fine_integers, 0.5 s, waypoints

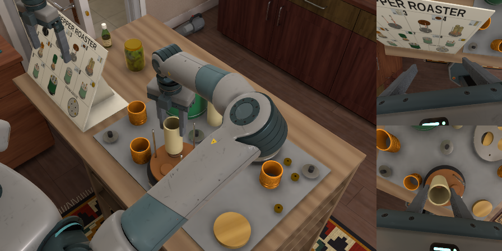R 552 -108 193, 0 0 -100, 9 -100 0, 56. L 542 359 298, 0 0 -100, 0 -100 0, 128. Base. Camera -57 -558 1056, 56 36 -75, 54 -84 -1
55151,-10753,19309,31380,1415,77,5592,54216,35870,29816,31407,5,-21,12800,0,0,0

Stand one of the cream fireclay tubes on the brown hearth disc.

55045,-10975,18892,31355,1389,10,5036,54273,35958,29753,31411,9,-18,12800,1,4,3
